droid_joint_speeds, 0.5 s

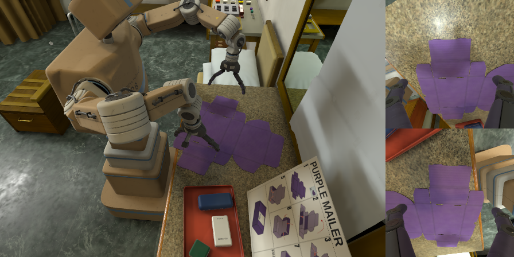R joints 132 37 -124 120 -54 18 12, 376 -211 111, 7 20 -98, -94 33 0, 126, tips 0 -89 136, 0 89 137. L joints 115 5 -122 57 -68 44 -55, 499 140 110, -7 -20 -98, 94 -33 0, 126, tips 0 89 136, 0 -89 137. Torso joints 377. Base. Camera 411 -737 785, -6 66 -75, 100 9 0

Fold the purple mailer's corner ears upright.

[-0.45, -0.09, -0.03, -0.09, 0.05, -0.38, -0.08, 0.00, 0.000, 0.000, 0.000, 0.000, 0.000, 0.000, -0.34, -0.05, -0.03, -0.03, 0.19, -0.30, 0.08, 0.00, 0.000, 0.000, 0.000, 0.000, 0.000, 0.000, 0.003, 0.000, 0.000, 0.000]
